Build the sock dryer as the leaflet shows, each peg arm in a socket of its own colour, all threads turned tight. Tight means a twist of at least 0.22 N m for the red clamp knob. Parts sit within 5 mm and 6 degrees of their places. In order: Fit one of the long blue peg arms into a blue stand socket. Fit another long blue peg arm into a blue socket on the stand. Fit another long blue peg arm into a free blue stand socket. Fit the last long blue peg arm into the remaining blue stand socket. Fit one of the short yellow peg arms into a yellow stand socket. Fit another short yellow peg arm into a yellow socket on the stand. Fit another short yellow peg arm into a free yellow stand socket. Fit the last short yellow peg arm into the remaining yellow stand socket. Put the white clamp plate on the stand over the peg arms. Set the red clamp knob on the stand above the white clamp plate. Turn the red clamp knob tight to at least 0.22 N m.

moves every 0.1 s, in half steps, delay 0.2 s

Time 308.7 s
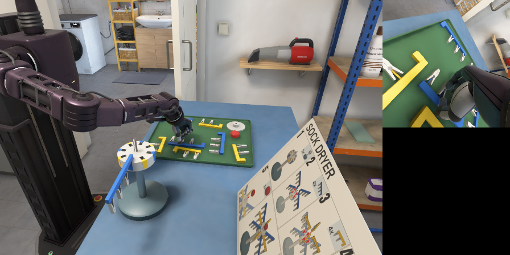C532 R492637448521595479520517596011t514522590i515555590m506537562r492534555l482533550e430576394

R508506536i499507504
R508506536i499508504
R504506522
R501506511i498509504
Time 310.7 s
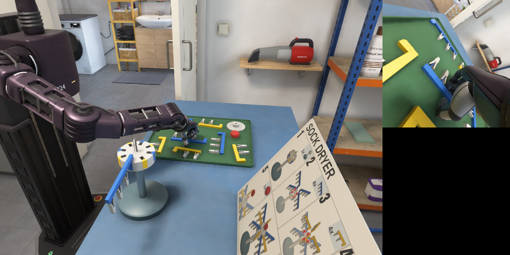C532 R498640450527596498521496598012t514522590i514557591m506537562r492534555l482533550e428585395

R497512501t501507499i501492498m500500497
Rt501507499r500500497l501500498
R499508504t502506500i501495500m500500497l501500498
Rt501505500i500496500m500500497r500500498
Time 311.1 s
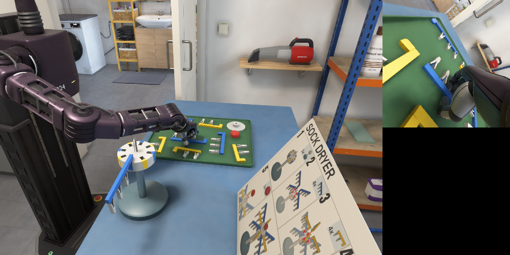C532 R498640450527596498521497598006t513526588i515551589m506537560r492534554l482533548e428585395

Rr500500498l500500498
Rt502505499i501495499m500500497r500500498l500500498
Rt502506499r500500498
hold
Ri501494498m500500498r500500498l500501498
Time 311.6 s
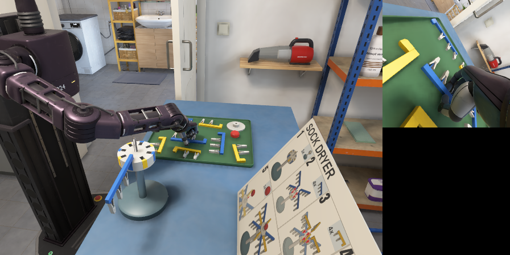C532 R498640450527596498521496598003t514528588i516550589m506537556r492534551l482533545e428585395

R499506502
R499502502
R497488501499502502500t501507498i501494498m500501499r500501499l500501499
R495462496503504503500
R490432491510512509500t501506498i501495498
R479412479519524521500t501503499i500497499r499501499
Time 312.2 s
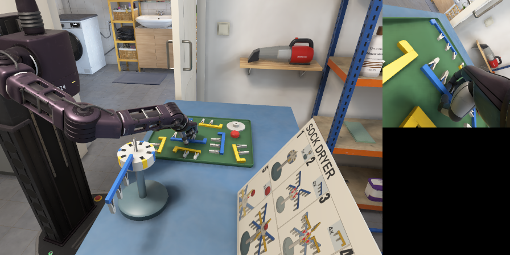C532 R498639450526597498522497598002t514529589i516549590m506537553r492534548l482535543e428585395

R471408466528538532500m500500501e476454444
R463408453537550543500i500496499
R455412444545558552500t500505498i500495498r500501500
R448414438548562555500i501494497
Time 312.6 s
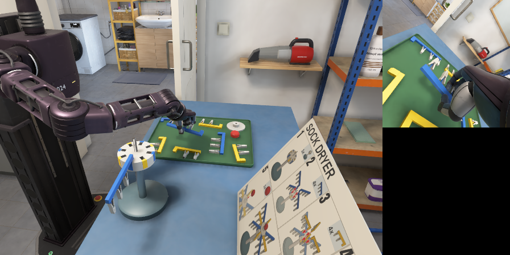C532 R493622445511599508541488590003t514528590i516549591m506538553r491535547l482535543e426578386

R446412433549564557500t501507497m500500499
R444416432548564559500i501493496
R444422432547562559500e419470437
R441426429547562559500t501508497i501492496e414468441
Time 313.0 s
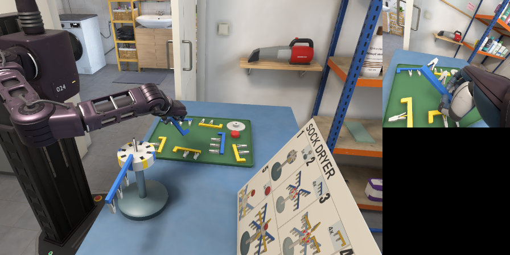C532 R483604432485590541579486559003t514529590i516549591m506538553r492536547l482535543e414572372

R437428428547562559500e404466445
R435432427548560559500r500500499
R432440428547558559500
R430444428546558561500
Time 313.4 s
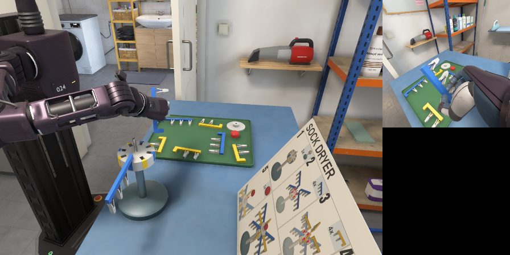C532 R471589419479563574598511519002t514529590i515549591m506538553r492536547l482535543e397565360

R427452431543558562500
R423460432543558562500
R420470433545558564500e387484494
R419480437542556566500e392486502
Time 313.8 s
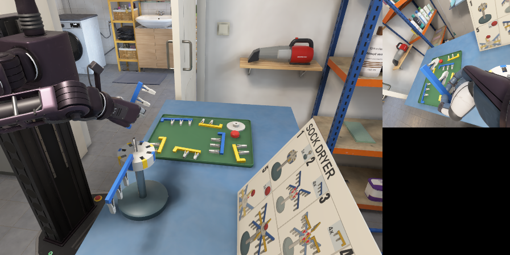C532 R457577405495530595586549489002t514529590i515549591m506538553r492536547l482535543e376561353

R421490444540554567500
R421500450537552568500
R423506457535552570500
R429512465529548568500
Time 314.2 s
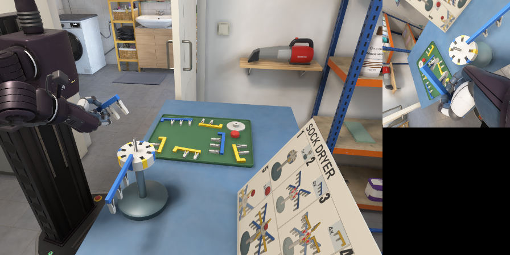C532 R442573392526506596549585481002t514529590i515549591m506538553r492536547l482535543e354559353

R439514474524542562500
R457512484517530547500
R475508492509518530500
R490504497
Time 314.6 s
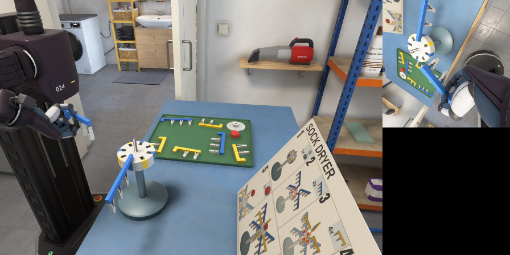C532 R430575385553506585503600492002t514529590i515549591m506538553r492536547l482535543e340559356

Rt500505497i501494497r500501500
Rt500503498i501496498
Rm500500501r500500501l500500501
hold
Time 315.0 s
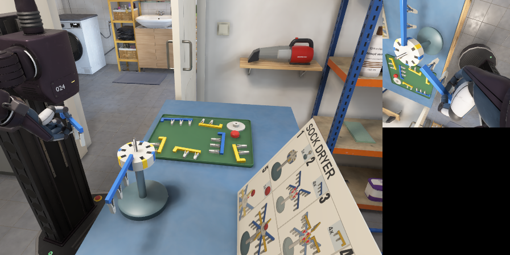C532 R428576384557508582493600494003t514528590i515549591m506538553r492536547l482535543e338559357

Rm500500502
hold
R501500503
hold
hold
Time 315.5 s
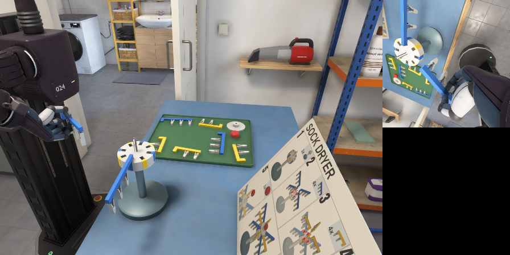C532 R428576384556509582493600494003t514528590i516549591m506538555r492536548l482535544e338559357

R501500503 B500499501
B500495505
B500489511
B501481518
B501474525
B501467533
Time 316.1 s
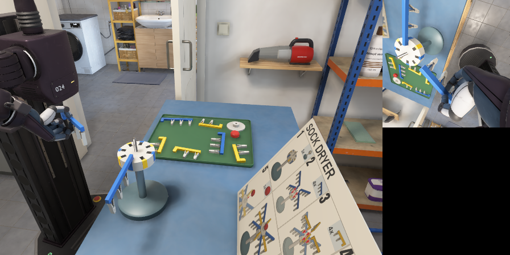C532 R429576383555509583493600494003t514528590i516549591m506538555r492536548l482535544e339559354

B502462539
B503456544
B503451548
B503447552
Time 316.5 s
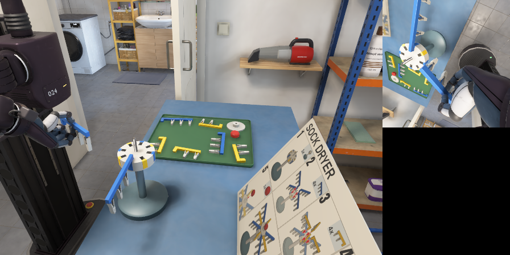C532 R433576377547509588494600494003t514528590i516549591m506538555r492536548l482535544e346559340

R502500501 B503444556
B504442557
B504440559
B504441559
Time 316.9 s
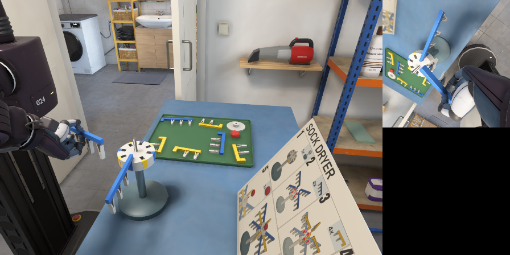C532 R441576367533508594495600493003t514528590i516549591m506538555r492536548l482535544e361559318

B504441559
B504441558
B503444556
B503448552
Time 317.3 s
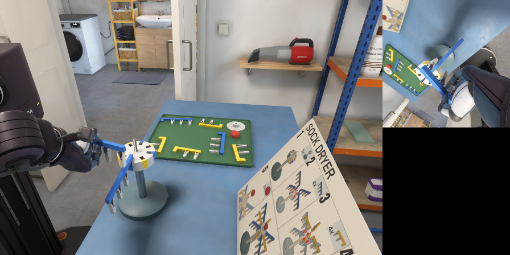C532 R453576358516509598496600492003t514528590i516549591m506538555r492536548l482535544e383559296

B503451548
B503457542
B502462538
B501468532
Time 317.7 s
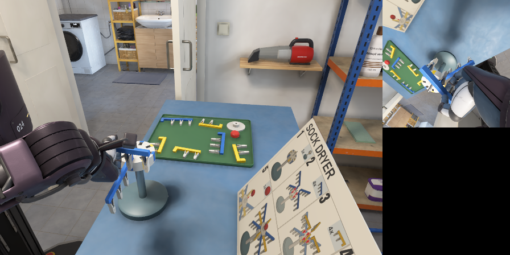C532 R464576352501508600498600492003t514528590i516549591m506538555r492536548l482535544e405559279

B501474526
B501482518
B500488512
hold
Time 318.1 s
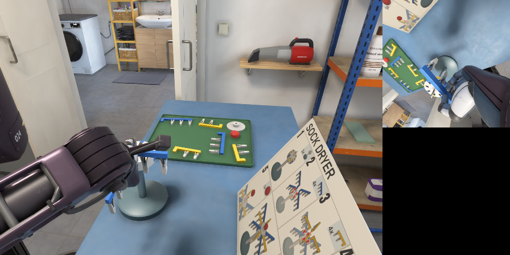C532 R472576349491508599498600491003t514528590i516549591m506538555r492536548l482535544e420559271

hold
hold
hold
hold
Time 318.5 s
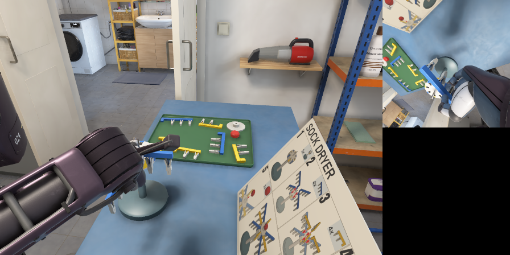C532 R473576349489509599499600491003t514528590i516549591m506538555r492536548l482535544e423559269

R507500513
R514502528501502498500
R530504551
R542506568501504496500
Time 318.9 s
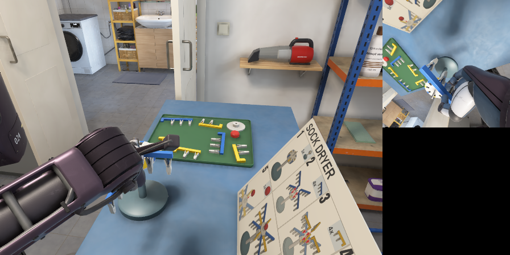C532 R474576349489508599499600491003t514528590i516549591m506538555r492536548l482535544e424559269

R548508580499504496500
R548512580499504496500t500504499i501495497
R542520572501504496500t500505499i501494497m500500499
R534532557t501506498i501493496
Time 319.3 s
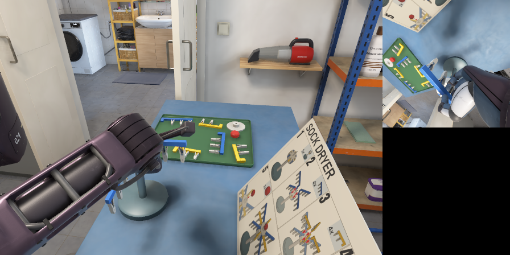C532 R481577361491508599501600492003t514528590i516549591m506538555r492536548l482535544e435559275

R520540536t501507497m500500498r500500499l500500499
R511542518t501508497i501492496
R502532507t501507497
R499520504t501504498i501495497
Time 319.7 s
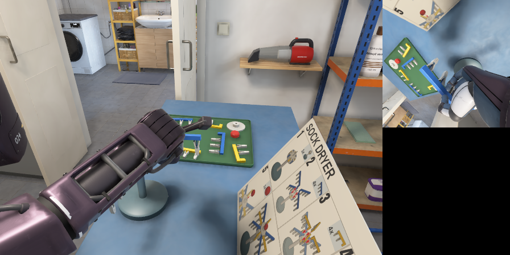C532 R488583373492508599502600492003t513528590i515549591m506538554r492536548l482535543e445560282

R497510501t501503499i501496498m500500501l501500501
R497504501498502499500r500500501
hold
Rm500500501
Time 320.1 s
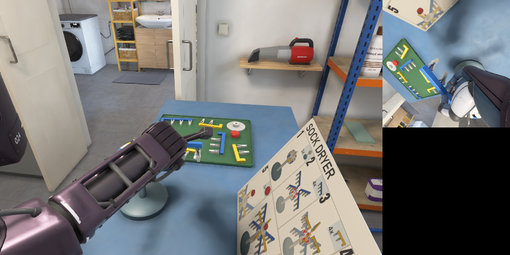C532 R489588374493508599502600492003t514528590i515549591m506538553r492536547l482535543e445562283

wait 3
R497498501
hold
hold
R497500503503498497500
R497502503504498493500
